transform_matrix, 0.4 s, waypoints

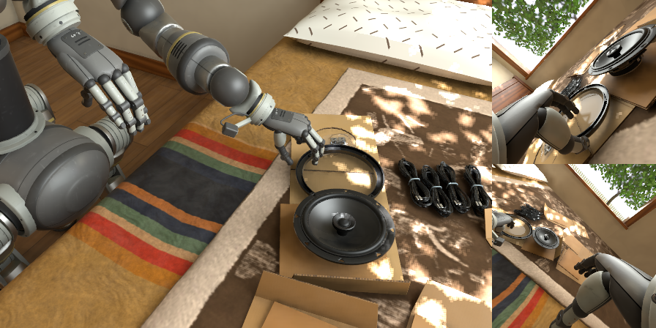R 573 -122 283, 0 0 -100, 100 0 0, 81, tips 13 -10 103, 18 89 104, 3 90 105, -11 90 102, -24 88 86. L 737 171 46, 31 8 -95, -92 -23 -32, 39, tips 13 -14 105, 20 -65 106, 5 -65 105, -8 -34 56, -18 -33 50. Camera 987 -483 629, -38 66 -65, 87 49 -1
right matrix: 0.001 1.000 0.001 0.573 1.000 -0.001 -0.003 -0.122 -0.003 0.001 -1.000 0.283; gripper: 0.081; thumb: 0.013 -0.010 0.103; index: 0.018 0.089 0.104; middle: 0.003 0.090 0.105; ring: -0.011 0.090 0.102; little: -0.024 0.088 0.086
left matrix: 0.242 -0.918 0.314 0.737 -0.970 -0.229 0.079 0.171 -0.001 -0.324 -0.946 0.046; gripper: 0.039; thumb: 0.013 -0.014 0.105; index: 0.020 -0.065 0.106; middle: 0.005 -0.065 0.105; ring: -0.008 -0.034 0.056; little: -0.018 -0.033 0.050

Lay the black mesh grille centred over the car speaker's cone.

left matrix: 0.243 -0.918 0.314 0.738 -0.970 -0.229 0.080 0.172 -0.001 -0.324 -0.946 0.026; gripper: 0.026; thumb: 0.013 -0.020 0.105; index: 0.020 -0.056 0.106; middle: 0.005 -0.057 0.105; little: -0.017 -0.033 0.050
